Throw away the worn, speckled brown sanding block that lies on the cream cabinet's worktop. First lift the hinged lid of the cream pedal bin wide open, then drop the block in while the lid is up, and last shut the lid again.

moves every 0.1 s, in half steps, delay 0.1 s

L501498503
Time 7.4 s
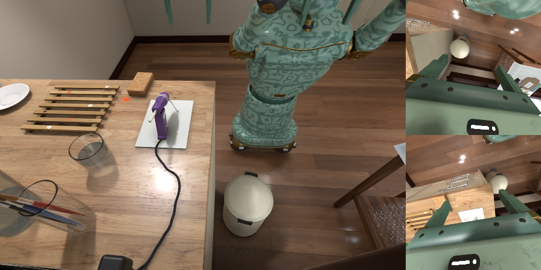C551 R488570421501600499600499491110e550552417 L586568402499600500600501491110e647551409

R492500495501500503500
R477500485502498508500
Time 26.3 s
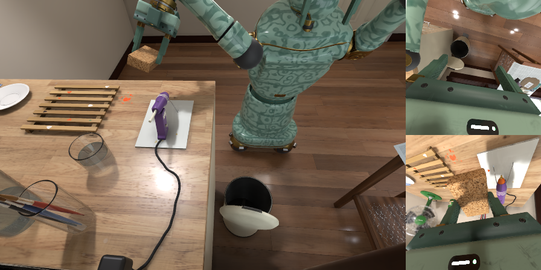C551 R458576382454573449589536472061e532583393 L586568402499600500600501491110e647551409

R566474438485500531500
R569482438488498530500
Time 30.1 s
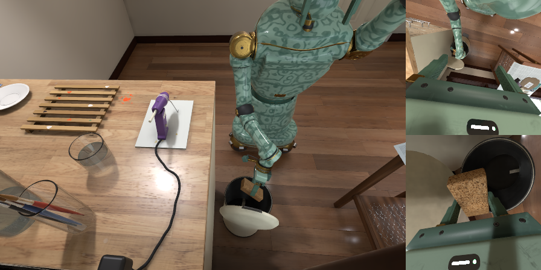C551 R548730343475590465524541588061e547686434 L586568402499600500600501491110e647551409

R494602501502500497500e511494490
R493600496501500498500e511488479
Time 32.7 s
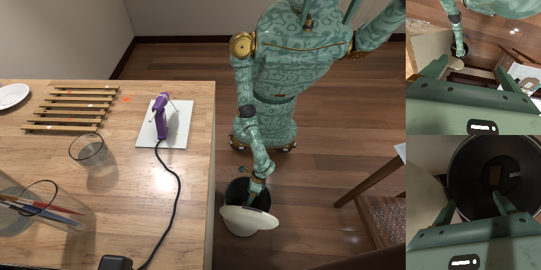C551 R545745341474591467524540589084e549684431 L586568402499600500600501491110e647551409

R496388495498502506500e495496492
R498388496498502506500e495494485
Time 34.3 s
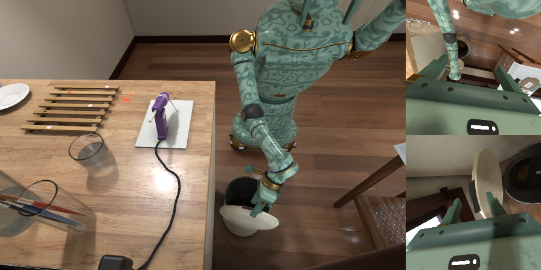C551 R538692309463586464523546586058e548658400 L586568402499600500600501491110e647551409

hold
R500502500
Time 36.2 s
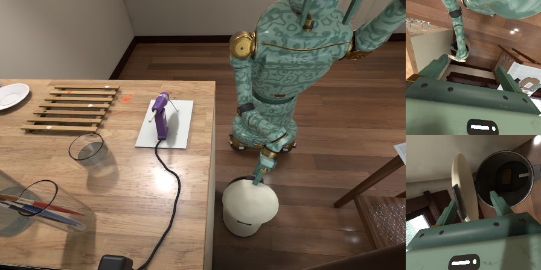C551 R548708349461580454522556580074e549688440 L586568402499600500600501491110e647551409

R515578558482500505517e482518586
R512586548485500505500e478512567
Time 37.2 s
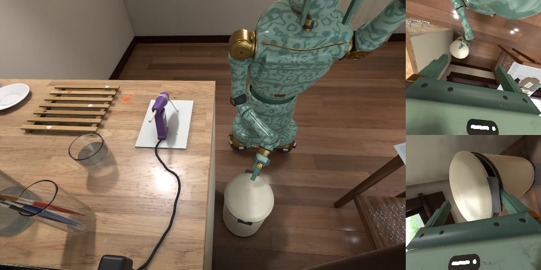C551 R553742367456565438518574565109e543692464 L586568402499600500600501491110e647551409

R502514501
R502510501
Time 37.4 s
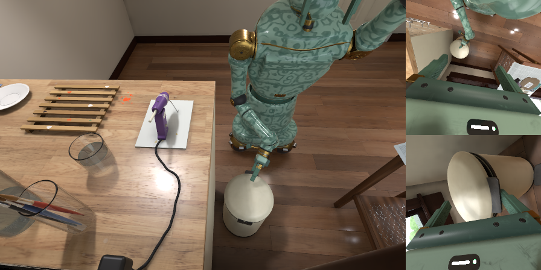C551 R553745367456565438518574565109e543692463 L586568402499600500600501491110e647551409

R502508501
R500508500
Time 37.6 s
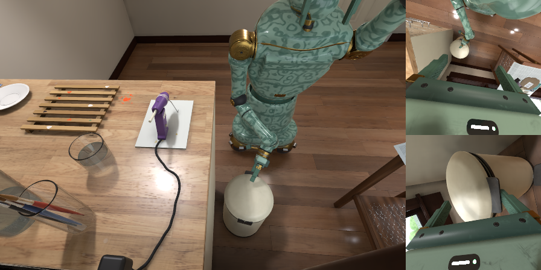C551 R553746367456565438518574565109e543692463 L586568402499600500600501491110e647551409

R500506500
R500506500
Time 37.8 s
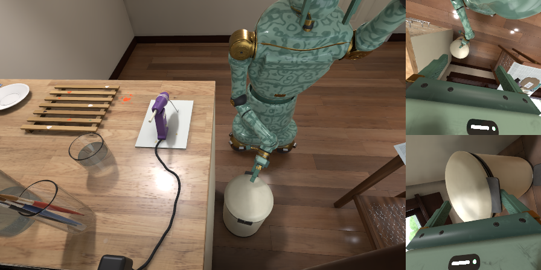C551 R553747367456565438518574565109e543692463 L586568402499600500600501491110e647551409

R499508502
R499508502
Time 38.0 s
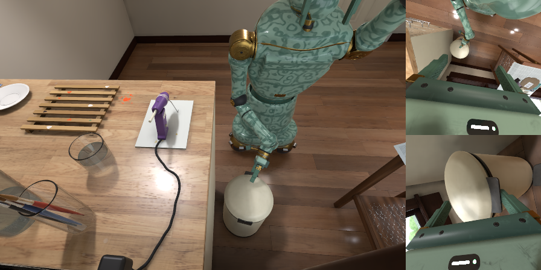C551 R553748367456565438518574565109e543692462 L586568402499600500600501491110e647551409

R500508500
R500508500
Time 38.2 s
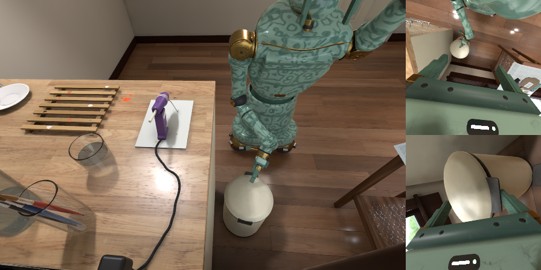C551 R553749367456565438518574565109e543692462 L586568402499600500600501491110e647551409

R500508500
hold
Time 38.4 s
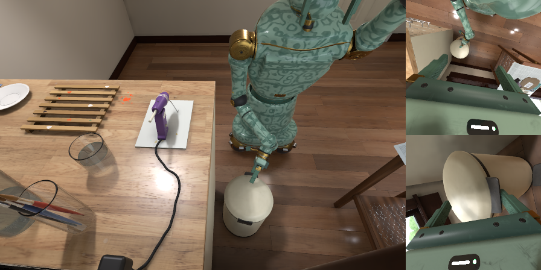C551 R553750367456565438518574565109e543692462 L586568402499600500600501491110e647551409

R502500501
hold
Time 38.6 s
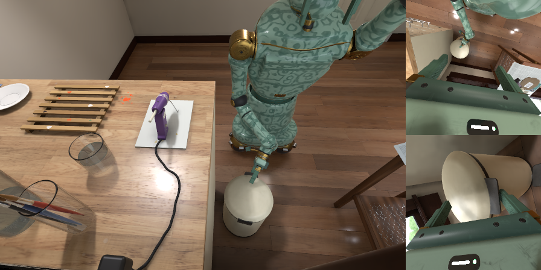C551 R553751367456565438518574565109e543692462 L586568402499600500600501491110e647551409

hold
hold
hold
R499500502
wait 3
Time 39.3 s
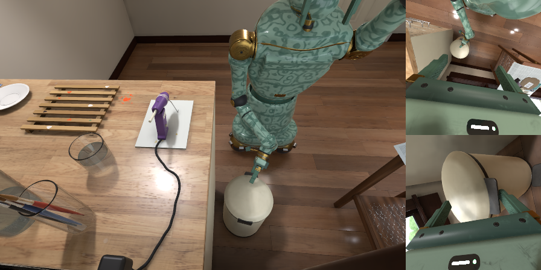C551 R553751368456565438518574565109e543692462 L586568402499600500600501491110e647551409

R507488512
R515476524e497500522
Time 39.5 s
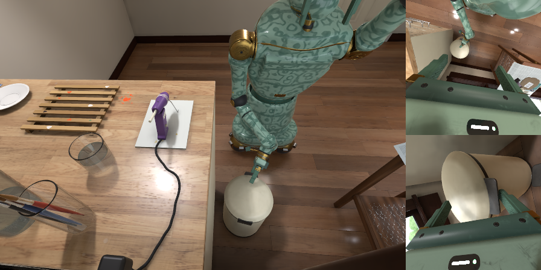C551 R553751368456565438518574565109e543692462 L586568402499600500600501491110e647551409

R525460538503500499500
R532446550
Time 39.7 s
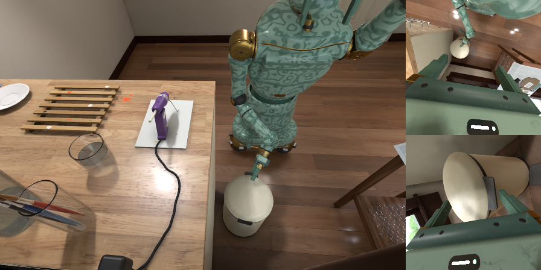C551 R555748371457565438518574565109e543692464 L586568402499600500600501491110e647551409

R537440557504500501500
R535442556504500501500
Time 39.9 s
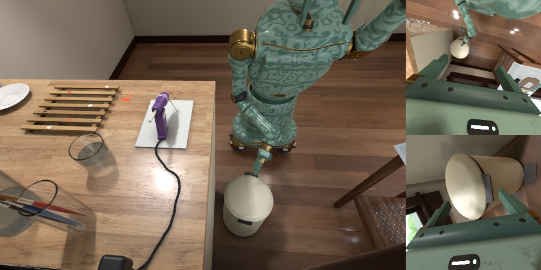C551 R559742377457566439518573566109e544692470 L586568402499600500600501491110e647551409

R528454545503500499500
R518470531
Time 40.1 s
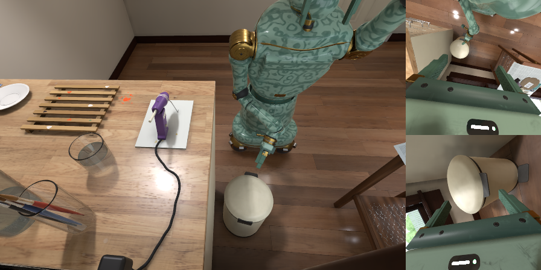C551 R563736383457568440518571568109e547691476 L586568402499600500600501491110e647551409

R511484517
hold
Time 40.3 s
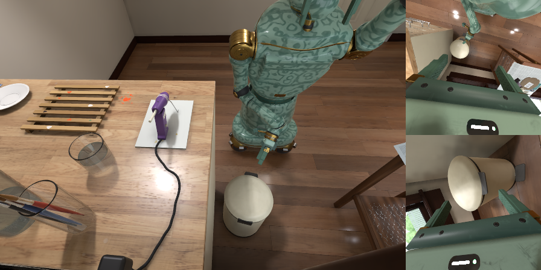C551 R564733385458568440519571568109e548690479 L586568402499600500600501491110e647551409

R500498500502500501500
hold
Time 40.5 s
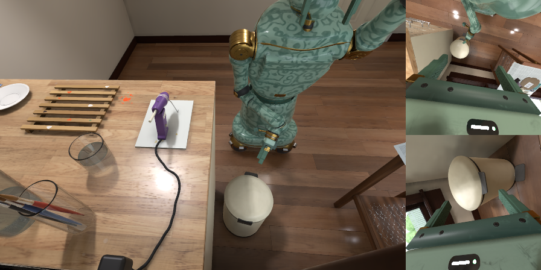C551 R564733386457568440518571568109e549690480 L586568402499600500600501491110e647551409

hold
hold
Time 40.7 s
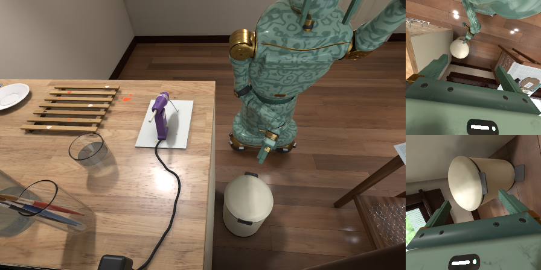C551 R564733385457568441518571568109e549690480 L586568402499600500600501491110e647551409

hold
hold
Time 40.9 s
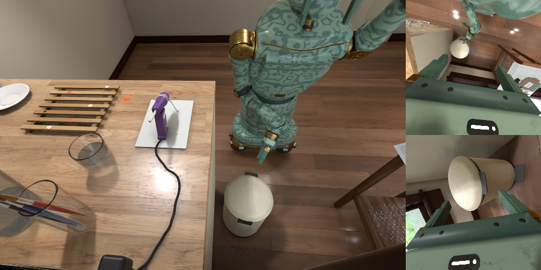C551 R564733385457568441518571568109e549690480 L586568402499600500600501491110e647551409

hold
hold
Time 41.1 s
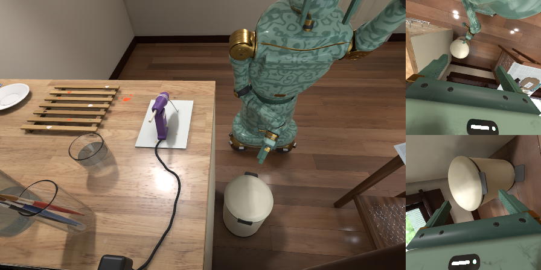C551 R564733385457568441518571568109e549690480 L586568402499600500600501491110e647551409

hold
hold
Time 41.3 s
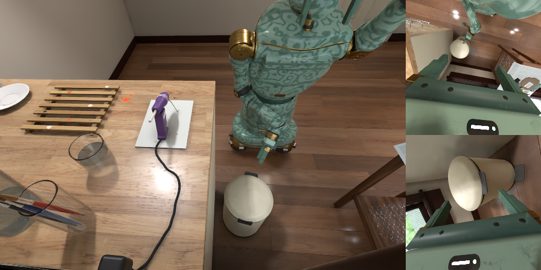C551 R564733385457568441518571568109e549690480 L586568402499600500600501491110e647551409

done
